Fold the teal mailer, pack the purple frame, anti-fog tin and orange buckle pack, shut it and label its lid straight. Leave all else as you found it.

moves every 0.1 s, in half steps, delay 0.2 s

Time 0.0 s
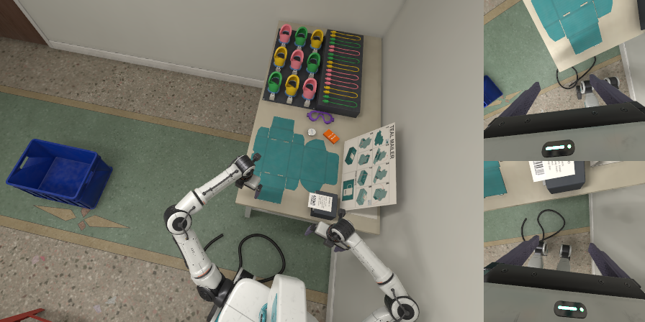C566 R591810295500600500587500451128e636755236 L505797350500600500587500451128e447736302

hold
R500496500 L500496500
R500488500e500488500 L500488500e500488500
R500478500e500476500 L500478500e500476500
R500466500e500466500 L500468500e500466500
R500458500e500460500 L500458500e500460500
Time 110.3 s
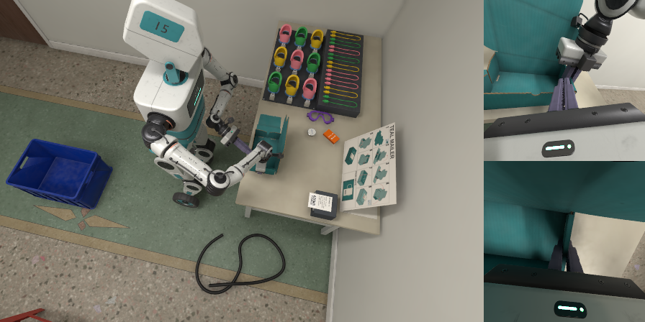C566 R529845392501600499482500402009e479753341 L518822400577537448467453418003e484805507

L509528492
L506528503
L504536504
L504542504
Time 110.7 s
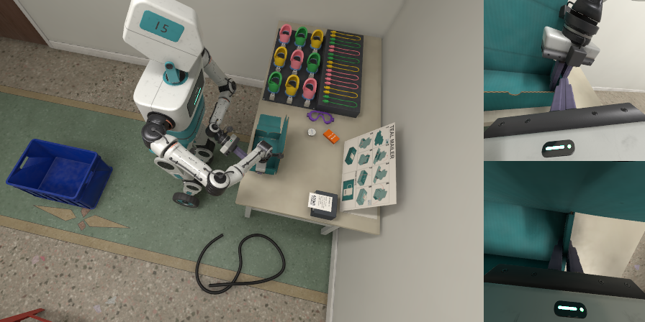C566 R529845392501600499482500402009e479753341 L518825394578534447466452419000e483806503

L504544504
hold
hold
hold
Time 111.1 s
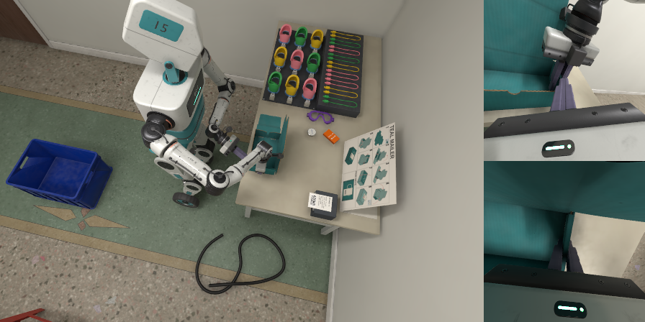C566 R529845392501600500482500402009e479754341 L518825394578531446465452420000e482807504

hold
R497508497500500503500
L504538504
L503526506
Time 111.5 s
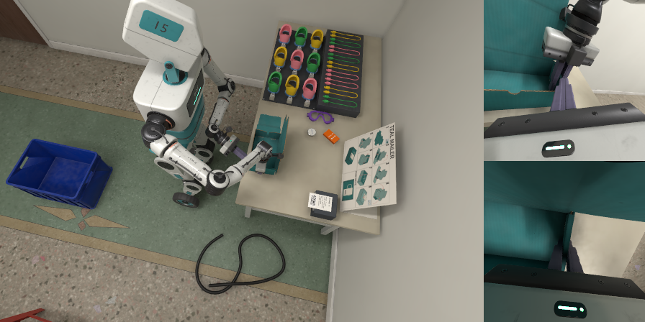C566 R529845392502600500482500402009e479754341 L518825394578531446465452420000e482807504

L503510511e511494503
R497508497 L503488523e516490513
L507476550508498506500e515488535
L514474585508496503500e513484566
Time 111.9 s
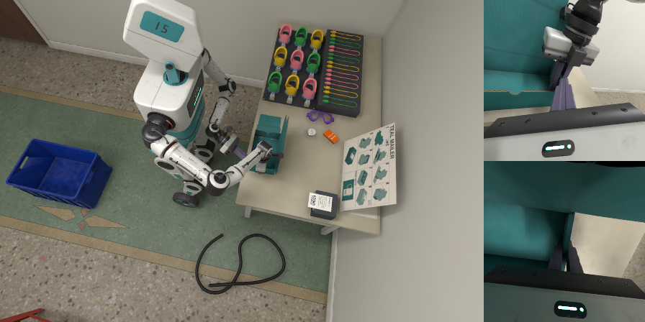C566 R529845392501600500482500402009e479754341 L518824396577535447466453418000e483806505

L518488612511492503500e508480585
L518498620516490504500e503476585
L518504620520488506500e500474579
L517506622521488504500e497468579
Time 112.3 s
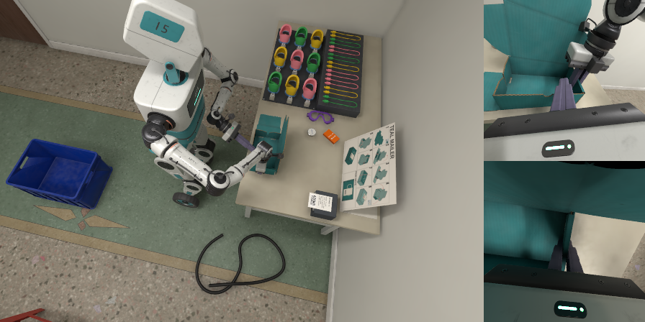C566 R529845392501600500482500402009e479754341 L521821418578542454471459413000e485802522

L517508622521488504500e496460583
L517510622520490506500e491450588
L514518619516492504500e481444595
L508532613510494501500e469440596
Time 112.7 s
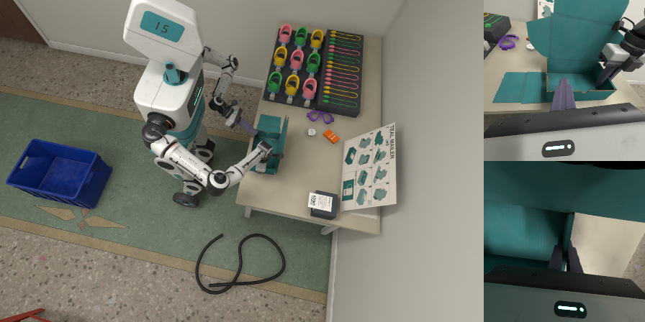C566 R529845392501600500482500402009e479754341 L524822444580551467479472406000e484793540

L500548605503496500500e457438590
L493560595497498497500e452440576
L491564579497498497500
L494556554
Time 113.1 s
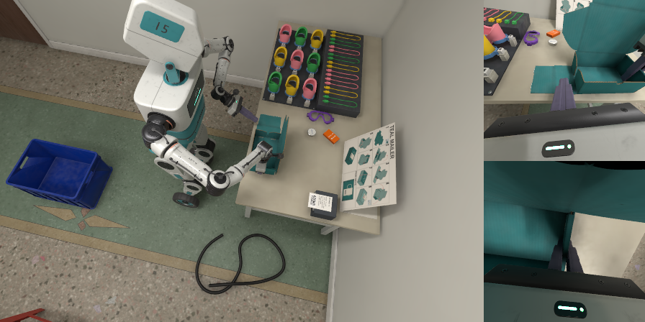C566 R529845392501600500482500402009e479754341 L525831468581552471482475405000e476779560

L497542528
L500522511
L501508504
hold
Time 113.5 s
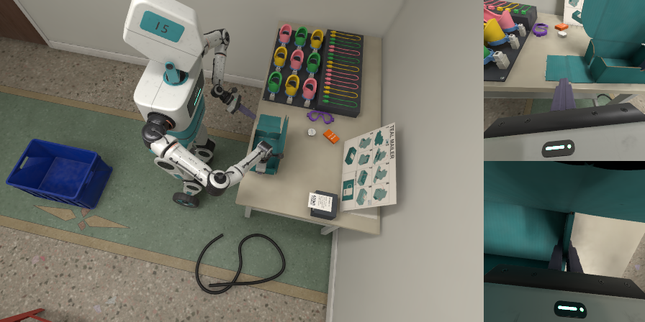C566 R529845392501600500482500402009e479754341 L524840476581551471482474405000e472776564

hold
R497510497508502500490
R497510497517500497500
R499512499523500497500e475508469
R499514499523500497500
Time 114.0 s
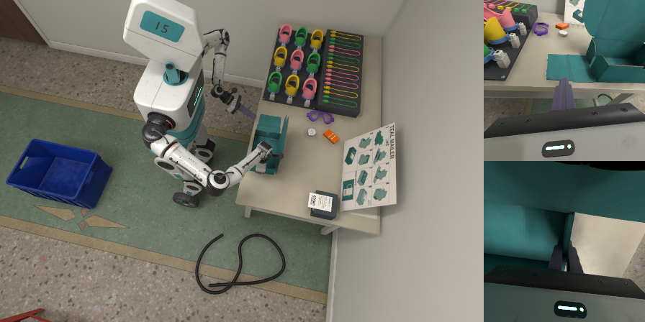C566 R529845392502600504482504402009e476754338 L524840476581551471482474405000e472776564

R499514499520500497500
R499514499520500497500 L504502499
L521504496499498496500
L544504493499498493500
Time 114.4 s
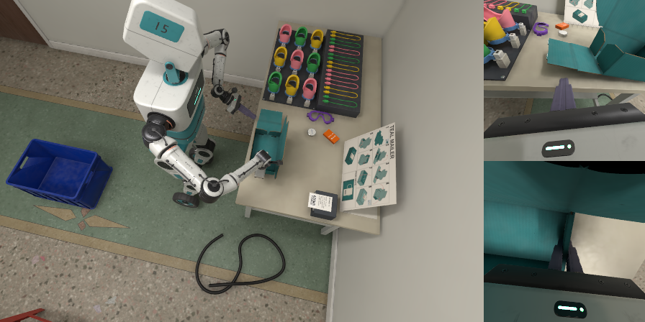C566 R529845392504598520483520404009e471756332 L524840476581551471482474405000e472776564

L564506490497498492500
L572508487499498490500
L564506487499498490500e523514477
L547504490499498493500
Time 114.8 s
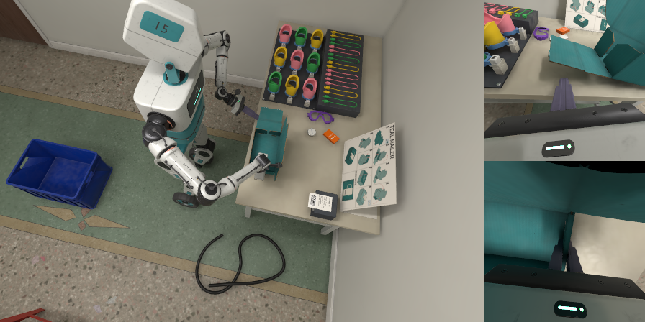C566 R529845392505597523483523404009e470756332 L534841474584546471482474405000e475780560

R499516501493500501500 L524502496
R499518501484500504500
R499518501480500506500
R497518500480500506500 L501498499499500501500
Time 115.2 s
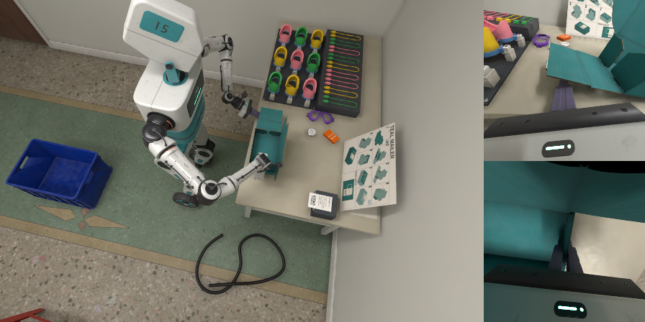C566 R529845392504598519483519403009e473755334 L542842472586542472482474405000e477781558

R497520500479500504500 L500486492492500503500
R497520500480500506500 L500470483486500506500
R497520500487500504500 L497460475480502508500
L496454465476502510500
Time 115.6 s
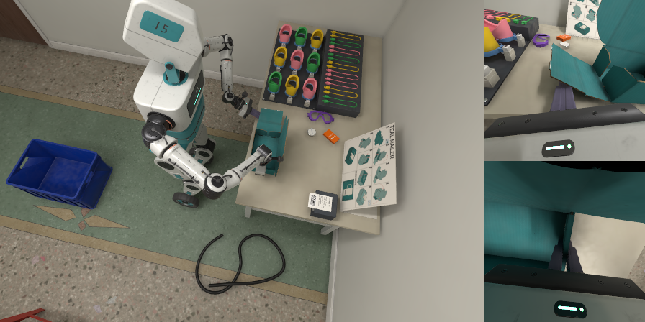C566 R529845392502600503482504402009e478754341 L542840471586542471482470406000e477780559

L496458459475504514500
L496464456479508518510
L497476469491514528500
L500482480504520535517
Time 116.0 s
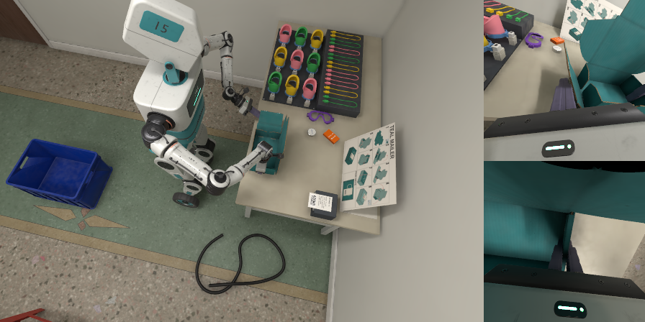C566 R529846392501600500482500402009e479753342 L541831463581544461484452414000e479776560

L500486483510522538500
L499488484511522540536e545432500
L499490484511522540500e550432493
R497520497499500501500 L500492486510522538530e544442487
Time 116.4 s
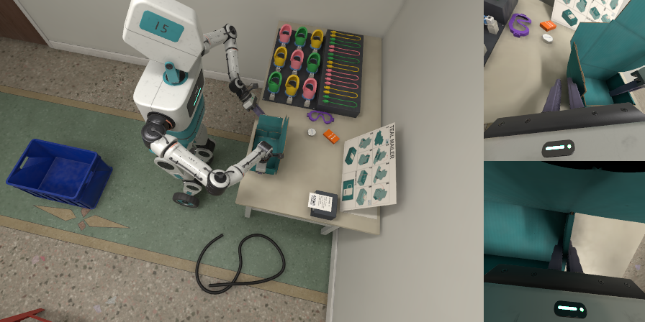C566 R529846392501600500482500402009e479753341 L540826459561563453484451414027e486763562

L500500480508522540500
L500508475504522541500
L501518470503522542500
L501522467503522542500
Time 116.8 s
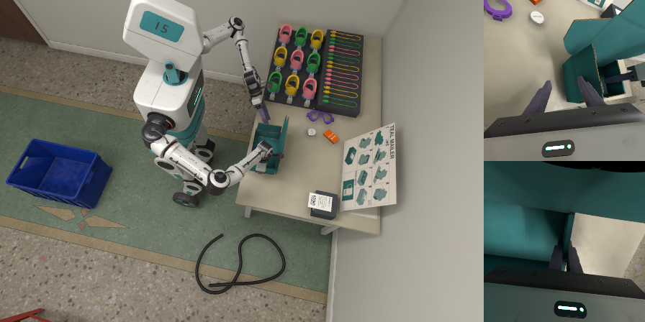C566 R529846392501600500482500402009e479753342 L540825456532580450484453413067e496754557

L499516465504516530500
L494506460506508514500
L493502459508502506503
L492504460510500504500
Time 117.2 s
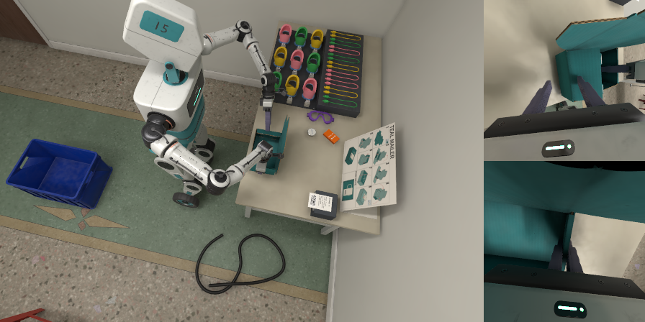C566 R529846392501600499481500402009e479753342 L540828449504586449483451415067e505754547

L493510465511502506500
L494516472513502504497
L497522483514500500496
L500526492517500497489
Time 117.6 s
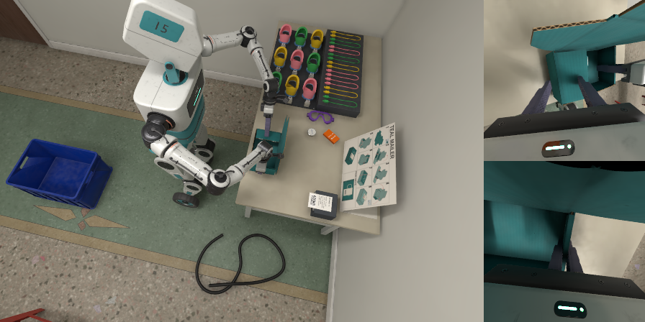C566 R529846392501600499481499402009e479753342 L539828441500590456483456412069e511754538

L500528497520500497500
L501530499523498497481
L503530503524498496500
L503528503524500496474
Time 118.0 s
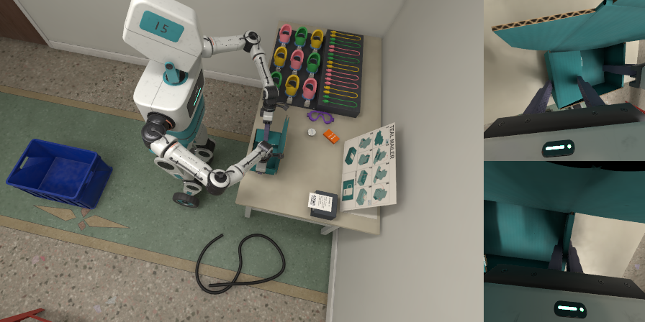C566 R529846392501600499481500402009e479753342 L538833440501595468483468407065e514754530

L500530500524502496500e517496449
L499532493521502496500e516496448
L499534499520500497500
L500534506517500497490
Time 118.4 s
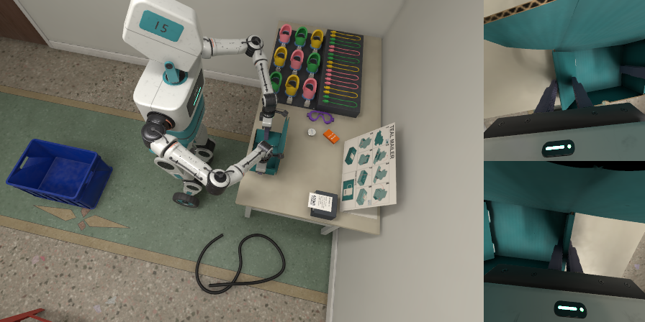C566 R529846392501600499481499402009e479753342 L539837442505599488482489402037e518752520

L501524507510500499484
L499514501501500501490
L500512506499500501490
L501510513500500500490
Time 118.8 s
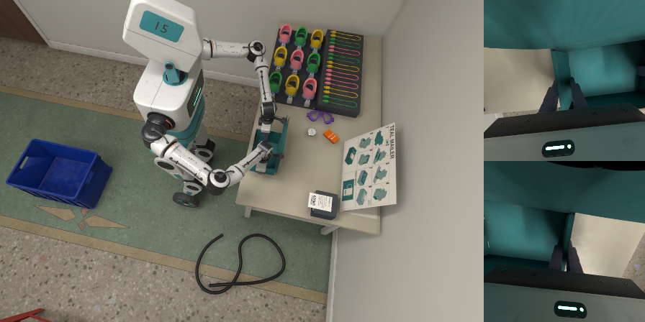C566 R529846392501600499481499402009e479754342 L539841443507600499482500402026e519753515

L503510517501500501490
L503508520
L501508518506500500490
L501508513506500500490
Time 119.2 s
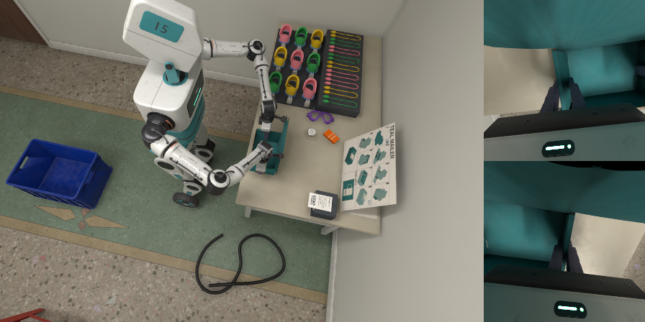C566 R529846392501600500481500402009e479754342 L539840444507600495481497402021e519753518

L501508510506500500490
L503508508506500500491
L501510507506500500492
L501510507506500500492
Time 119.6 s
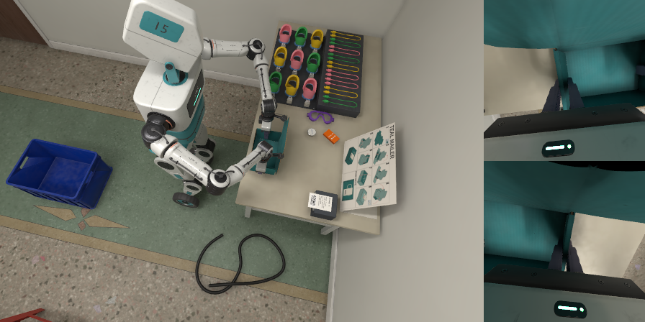C566 R529846392501600500482500402009e479754342 L539840445507600496481497402016e518753518

L501510507504498501492
hold
hold
L500510506504500501493
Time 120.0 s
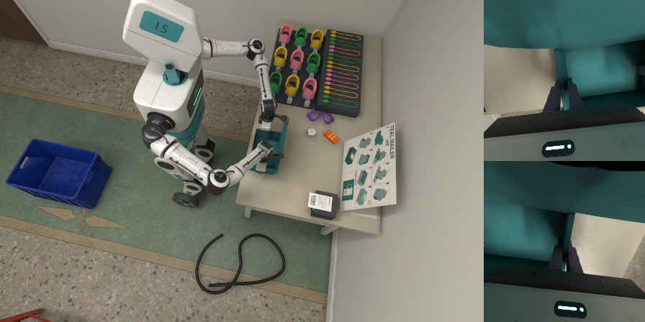C566 R529846392501600500482500402009e479754342 L539840445507600496482498402015e518753518

L501508504503500500494
L500508500503500500495
L500508500501500501495
hold
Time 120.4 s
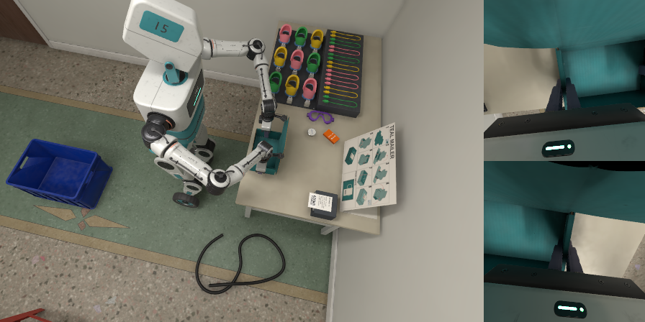C566 R529846392501600500482500402009e479754342 L539840446507600498481499402009e519753517

hold
R496508499500500500516 L500514500500500503507
R496500501 L500522500500500506500
R496498501 L500528503500500508500
R499494501 L500532503501498510507
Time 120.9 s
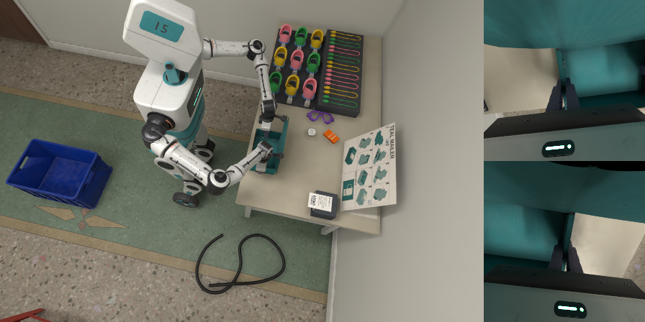C566 R529846392501600500481500402009e479754342 L539840446507600499481500402008e519753517

R500468500501498501500 L500530503501498507500
R501438499 L499528504501500507500
R501408501e500448489
R499396510501500496497e494438483
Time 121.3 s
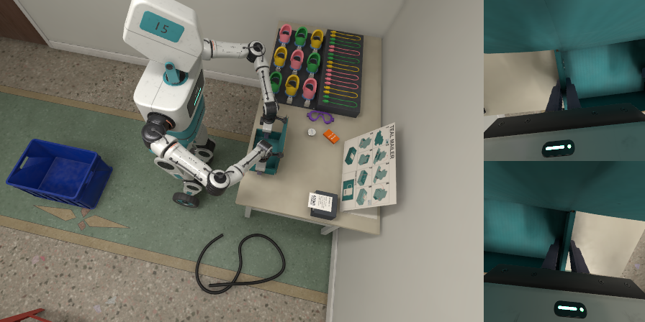C566 R529840392501600500482500402025e479750340 L540844446502600499481500402009e519755515

R493424524506502475500e476458465 L499514504500500503500
R484464541513506451500e456492448
R482488552517506438500
R480494557520504438500
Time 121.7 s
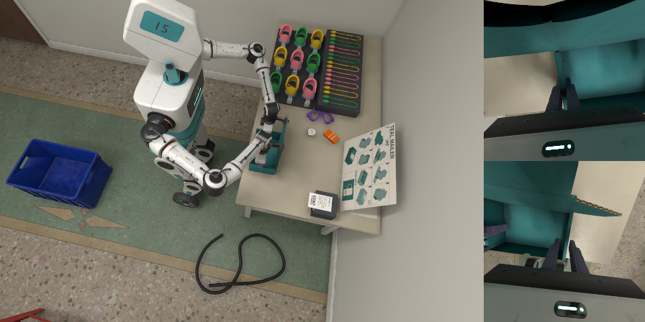C566 R528822396515599502481505402025e474742332 L539845446501600499481499402009e519755515

R484498564519504442500
R490498569517504443500
R496498575517504441497
R501498578517506441500e511600548
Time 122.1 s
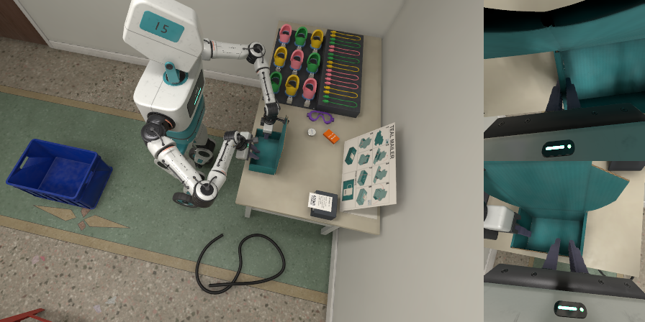C566 R524821409557581513485526405022e468753329 L539845446501600499481500402009e519755515

R505498585517506443497e521594572
R513498598514504452500e525588591
R518502606511502463497e524578603
R527508600507502479500e524554600
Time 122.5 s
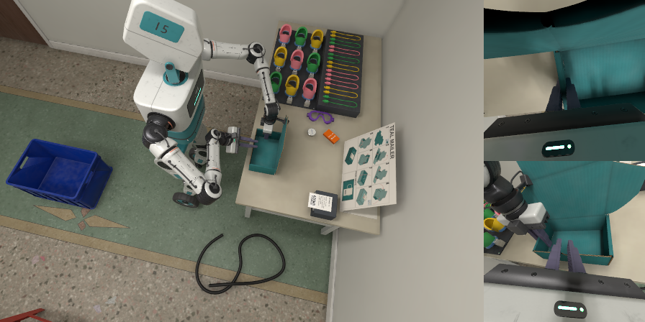C566 R523821427585549519495543410016e472774344 L539845446501600499481500402009e519755515

R530516586501500493497e521532583
R521520550e510516547
R511526514499498501497e499508516
R506528497e494506500
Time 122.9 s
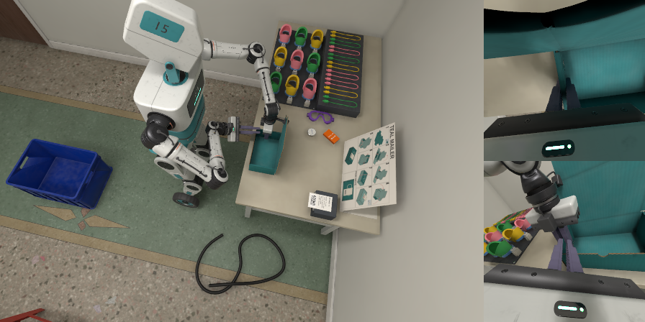C566 R529823447591536519500547411010e476783361 L539845446501600499481500402009e519755515

R501534499500498503497e494510500
R500536500e494510503 L500510503
R497540506e496508504
R496536507499496507500
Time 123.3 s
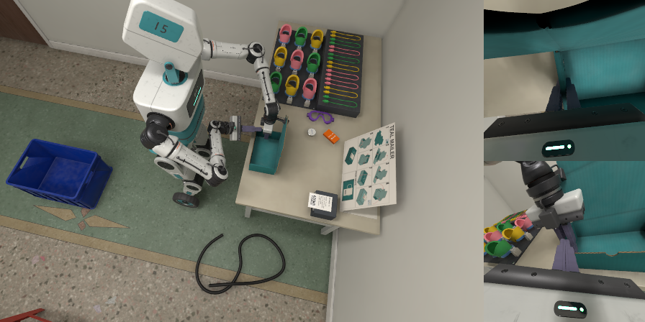C566 R530826446592534519500547412000e475784361 L540845446500600498481499402010e518756516

hold
hold
R493516507 L499508501503500500505
R490502507 L499506501
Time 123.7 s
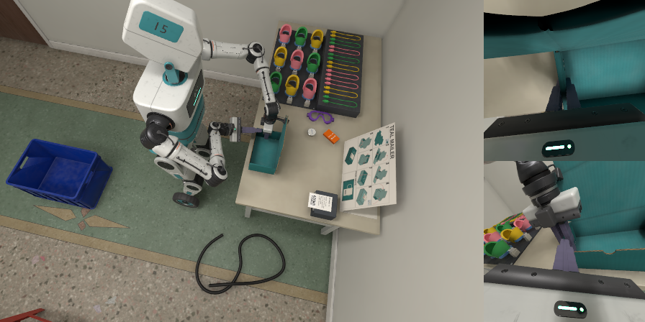C566 R530826446593532518501547412000e475785362 L540845446500600499481499402009e518756516

R483482497 L500504503
R476466482500498506500e504478473 L503500500
R475466441e493472445 L510500493
R469478418e478472421 L521500484
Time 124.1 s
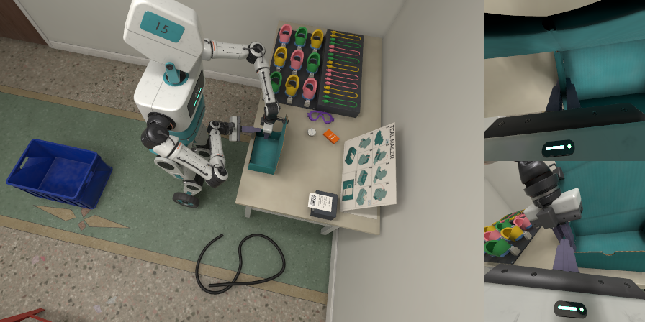C566 R528824445591536519500547412000e475782359 L540846447500600500481500402009e518756515

R478488441 L534500475500502500500
R493496479 L542500469
L548500466500502500500
L548500463500502500500
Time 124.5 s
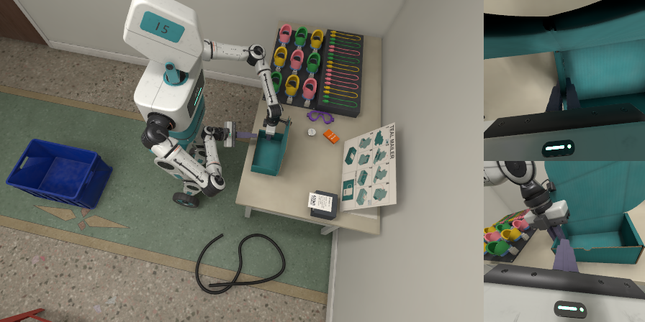C566 R522819433591537519500547412000e472779347 L545845442500600500480500402009e519756508

L548502463
L545502466499502499500e497498443
L537500475
L525500483500502497516
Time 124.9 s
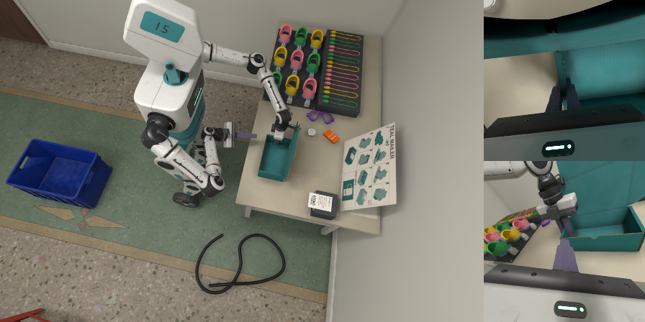C566 R522819433591537519500546411000e472779347 L555845434499600500478500402009e519757495

L511500492
hold
hold
hold
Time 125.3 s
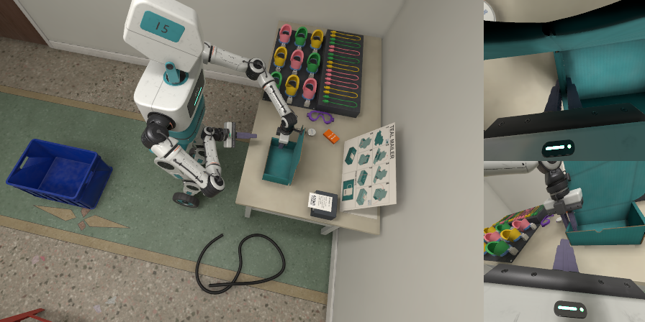C566 R522820433591537519500546411000e472779347 L560845431500600500477500403025e518757491

hold
R517500458494500517500 L501456499
R533498414489500534500e493416422 L503412503
R540494390486500542500e486386409 L504392518500498500500
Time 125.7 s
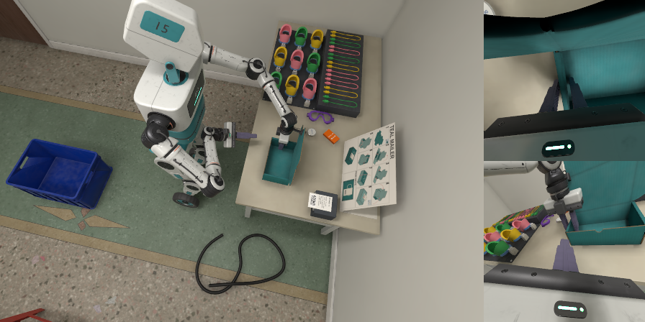C566 R523820432590539519499546411000e471776344 L560845431500600500477500403025e519755492

R541494383484500547500e476380419 L506400542500496500500
R540494378483500551500e470380433 L515432578499490496500
R529494378486500554511e468390450 L522470610499486493500
R483492387493500549500e449416452 L525490627499486493500
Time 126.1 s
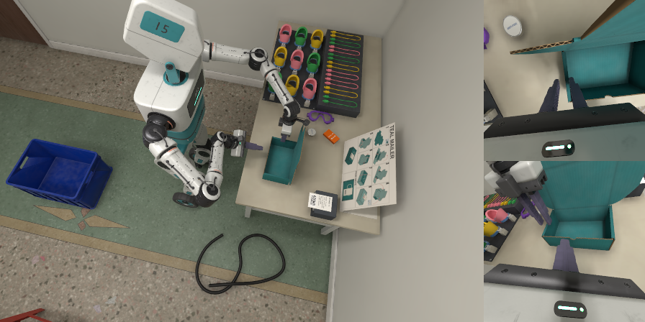C566 R532819408573567513486533407000e466750327 L561822438502600499479500402025e521745505

R432490398498496547523 L525492627499486493500
R400492408501494544500 L521492626500484492500
R388494416501494541511 L524492623500484492503e466492590
R384496418501494541500 L524494615500480494500e469492571
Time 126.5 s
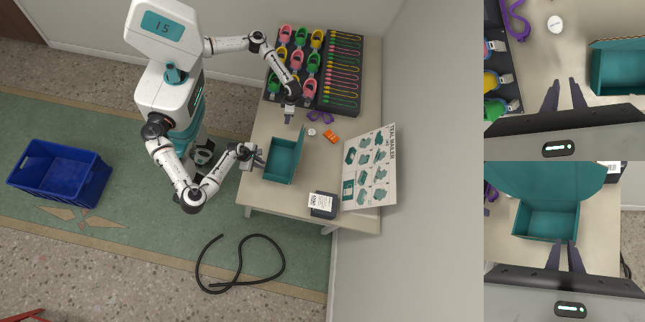C566 R525816383545589511479522405023e451736315 L567819465509600498491499400025e516743529

R386494422503492540506 L524494598501470496512e473492552
R405496436503494534500 L517496559501452496500e487492524
R431500453501496527500 L510498527501434499521
R462502473 L508500511501426501500
